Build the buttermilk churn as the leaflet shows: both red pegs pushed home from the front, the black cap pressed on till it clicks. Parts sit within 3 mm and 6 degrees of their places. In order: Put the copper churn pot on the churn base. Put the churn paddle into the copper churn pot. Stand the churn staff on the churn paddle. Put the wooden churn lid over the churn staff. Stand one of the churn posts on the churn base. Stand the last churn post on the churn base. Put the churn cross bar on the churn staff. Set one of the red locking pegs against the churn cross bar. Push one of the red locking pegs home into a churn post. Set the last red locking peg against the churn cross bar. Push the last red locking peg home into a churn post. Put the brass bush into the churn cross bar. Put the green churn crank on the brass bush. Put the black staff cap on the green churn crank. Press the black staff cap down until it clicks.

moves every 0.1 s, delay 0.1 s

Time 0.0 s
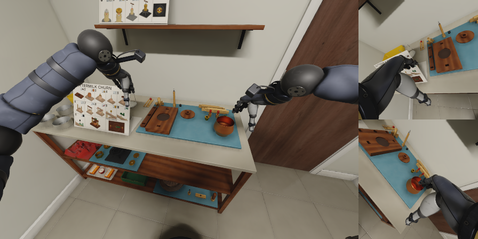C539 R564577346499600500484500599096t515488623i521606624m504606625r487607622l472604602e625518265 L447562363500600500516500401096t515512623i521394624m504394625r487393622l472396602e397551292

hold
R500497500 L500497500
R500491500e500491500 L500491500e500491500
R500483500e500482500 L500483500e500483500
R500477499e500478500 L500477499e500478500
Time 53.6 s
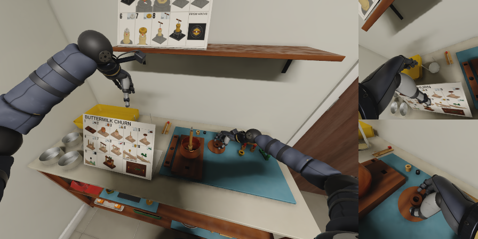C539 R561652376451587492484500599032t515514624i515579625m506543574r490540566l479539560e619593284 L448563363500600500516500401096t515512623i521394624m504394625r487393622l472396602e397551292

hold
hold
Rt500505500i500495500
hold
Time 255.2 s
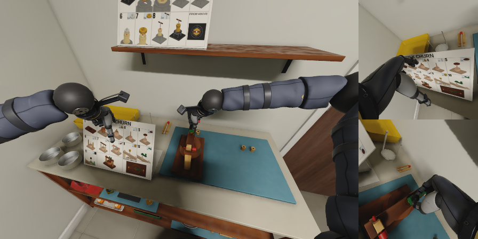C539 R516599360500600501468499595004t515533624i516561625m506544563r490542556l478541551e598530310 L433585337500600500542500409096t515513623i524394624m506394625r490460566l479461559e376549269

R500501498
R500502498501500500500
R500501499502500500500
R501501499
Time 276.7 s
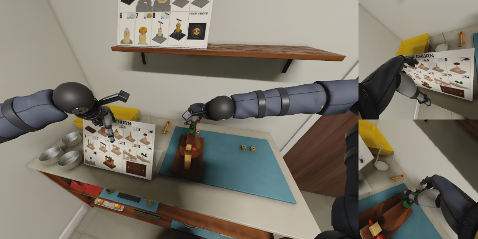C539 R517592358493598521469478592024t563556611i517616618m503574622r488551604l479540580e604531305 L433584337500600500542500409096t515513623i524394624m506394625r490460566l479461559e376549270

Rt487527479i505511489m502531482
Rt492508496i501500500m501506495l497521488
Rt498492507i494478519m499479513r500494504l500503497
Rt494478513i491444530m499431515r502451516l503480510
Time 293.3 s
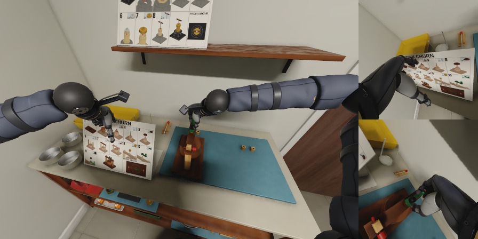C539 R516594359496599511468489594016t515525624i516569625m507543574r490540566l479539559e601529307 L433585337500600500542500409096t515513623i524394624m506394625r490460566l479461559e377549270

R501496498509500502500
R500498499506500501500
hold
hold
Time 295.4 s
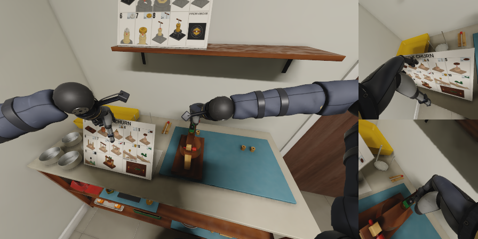C539 R516592358493597522469477592000t530553584i517551626m506544579r490541575l475539572e604531306 L433584337500600500542500409096t515513623i524394624m506394625r490460566l479461559e376549270

Rt495498497r500500497l501500495
R500502500t497499499e499497500
R500504500t498499499i500499500
R500505500
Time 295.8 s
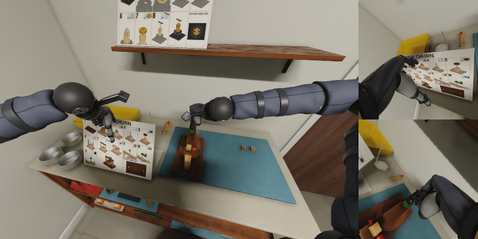C539 R516593358493597522469477592000t522545581i517548625m506544575r490540566l478539560e604531305 L433585337500600500542500409096t515513623i524394624m506394625r490460566l479461559e376549269

R500507500
R500507501
R500507500
R500507499
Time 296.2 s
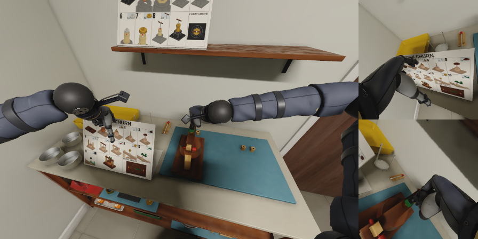C539 R516596359493597522469477592000t521545580i517548624m506544575r490540566l478539560e604532306 L433585337500600500542500409096t515513623i524394624m506394625r490460566l479461559e376549269

R501510499
R502513499
R502516500
R502516500
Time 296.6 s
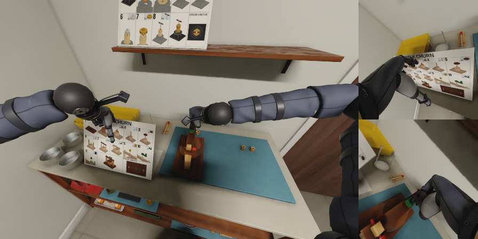C539 R516596359492597523469476592000t521545580i517548625m506544575r490540566l478539560e604533307 L433585337500600500542500409096t515513623i524394624m506394625r490460566l479461559e376549270

hold
R502516501497501499500
R502516501
Ri500498499
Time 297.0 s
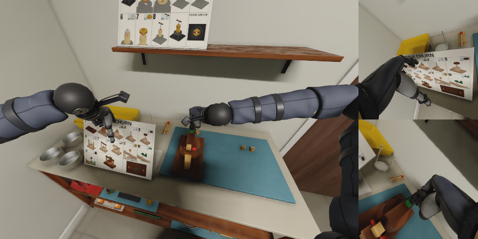C539 R516596359492597524469475592000t521545580i517549625m506544575r490540566l478539560e604534308 L433585337500600500542500409096t515513623i524394624m506394625r490460566l479461559e376549270

hold
hold
R503511500i500500501
R503506500
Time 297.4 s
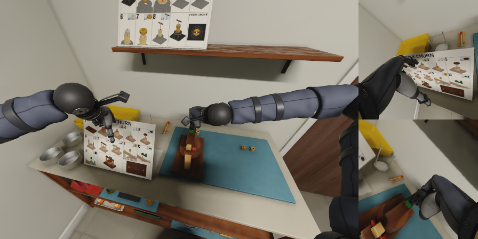C539 R516596359492597524469475592000t521545580i517548625m506544575r490540566l478539560e604534308 L433585337500600500542500409096t515513623i524394624m506394625r490460566l479461559e376549270

R502500501i500499500
R501495501i500497499e499493498
R500490500i500498499e499491497
R500488499i500499500e500492497
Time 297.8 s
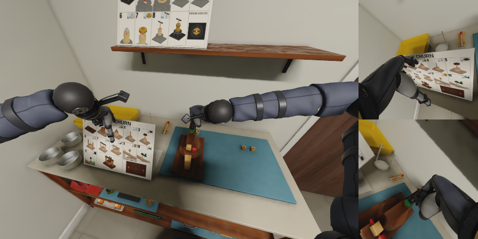C539 R516594358493597521469477592000t521545580i517547624m506543575r490540566l478539560e604532306 L433584337500600500542500409096t515513623i524394624m506394625r490460566l479461559e376549269

R500492499i500501500
Ri500502501
hold
R500500501
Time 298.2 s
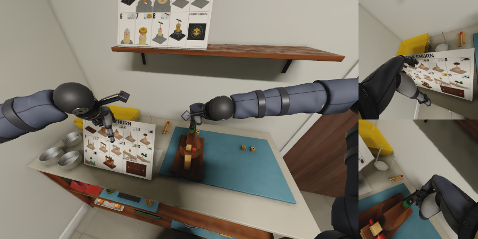C539 R517592358493597521469478592000t521545580i517548625m506543575r490540566l478539560e604530305 L433585337500600500542500409096t515513623i524394624m506394625r490460566l479461559e376549270

hold
hold
R500492500
R500484500
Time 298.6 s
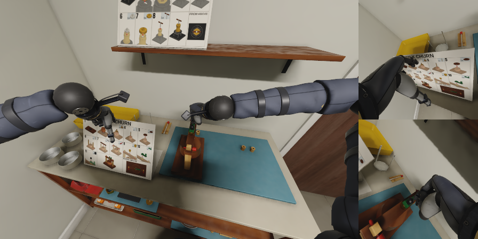C539 R516592358493597521469478592000t521545580i517548625m506543575r490540566l478539560e604530305 L433585337500600500542500409096t515513623i524394624m506394625r490460566l479461559e376549270

R500482500
R500485499
R500491500
hold
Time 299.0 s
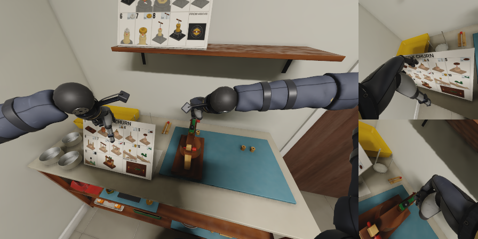C539 R516584358493597521469477592000t521545580i517548625m506543575r490540566l478539560e604527304 L433585337500600500542500409096t515513623i524394624m506394625r490460566l479461559e376549270

hold
hold
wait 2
Rt500500508i499508502
Rt498491529i497527504
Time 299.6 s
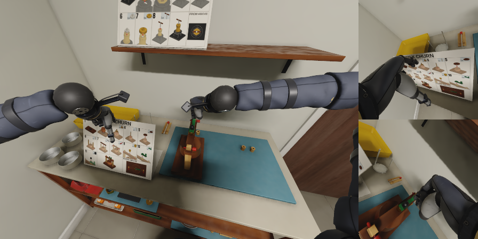C539 R516584358493597521469478592000t521545580i517548625m506543575r490540566l478539560e604527303 L433585337500600500542500409096t515513623i524394624m506394625r490460566l479461559e376549270

Rt495467542i497542502
Rt495449533i499549497l501500500
Rt497455515i500535495
Rt499473500
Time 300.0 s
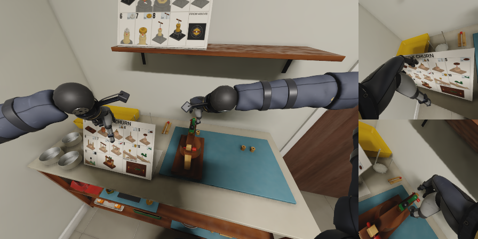C539 R516584358493597521469478592048t516506625i515593627m506543575r490540566l478539560e604527303 L433585337500600500542500409096t515513623i524394624m506394625r490460566l479461559e376549269

Rt500489498
hold
Rt500503501i500499500
Rt500512501i500491501
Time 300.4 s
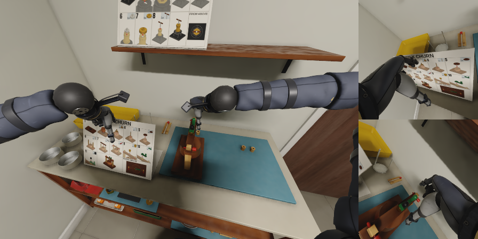C539 R516584358493597521469478592070t515488623i515604624m506543575r490540566l478538560e604527303 L433585337500600500542500409096t515513623i524394624m506394625r490460566l479461559e376549270

Ri500488501
Rt500512500i500489500
Rt500511500i500490500
Rt500513500i500489500
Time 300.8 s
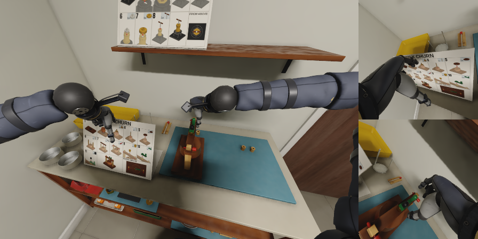C539 R516584358493597521469478592049t515503624i515590626m506543575r490540566l478538560e604527303 L433585337500600500542500409096t515513623i524394624m506394625r490460566l479461559e376549270

Rt500512500i500489500
Rt500511500i500489500
Rt500509500i500488500
Rt500509500i500494500
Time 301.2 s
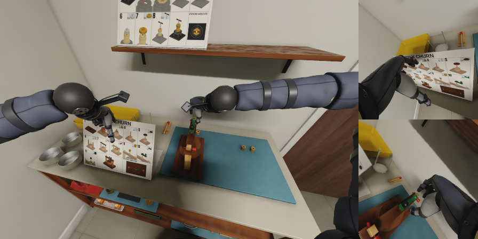C539 R516584358493597521469478592027t515517625i515576626m506543575r490540566l478538560e604527303 L433585337500600500542500409096t515513623i524394624m506394625r490460566l479461559e376549270

Rt500502500i500494500
Rt500503500
Rt500503499i500494499m500500499
Rt500511498i501488497m500500497r500500498l501501498
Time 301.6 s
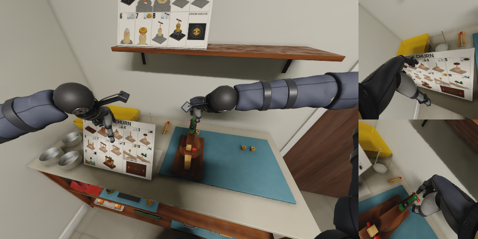C539 R516584358493597521469478592018t515523625i515569626m506543574r490540566l478538560e604527303 L433585337500600500542500409096t515513623i524394624m506394625r490460566l479461559e376549270

Rt500501500i499500500m501500500r500500501l501501500
Ri499504501m500500501r500500501
Rl500500501
hold
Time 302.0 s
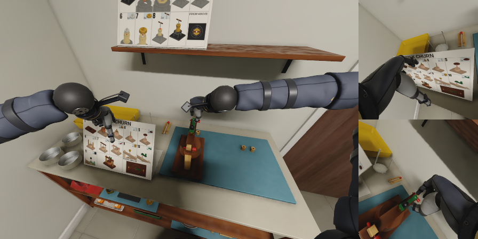C539 R516584358493597521469478592014t515526624i515568626m506543574r490540566l479539560e604527303 L433585337500600500542500409096t515513623i524394624m506394625r490460566l479461559e376549270

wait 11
R500500500499500500500
R500501500498500499500
R499502501497500499500
R499503501496500499500
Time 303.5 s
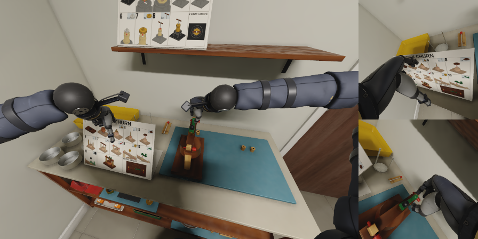C539 R516585358494598520469479593016t515525624i515568626m506543574r490540566l479539560e604527304 L433585337500600500542500409096t515513623i524394624m506394625r490460566l479461559e376549270

R499503501496500499500
R500502501496500499500
R500502501497500499500
R499503501497500499500e495496501
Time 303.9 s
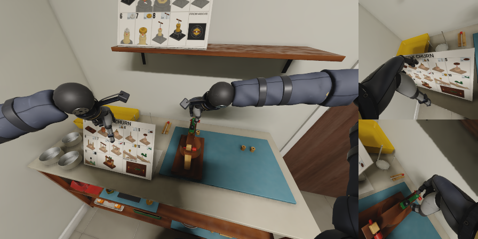C539 R516586359496599513469486594016t515525624i515568626m506543574r490540566l479539560e603526304 L433585337500600500542500409096t515513623i524394624m506394625r490460566l479461559e376549269

R499503501496500499500
R499502501496500499500
R500502501497500499500
R500502501497500499500
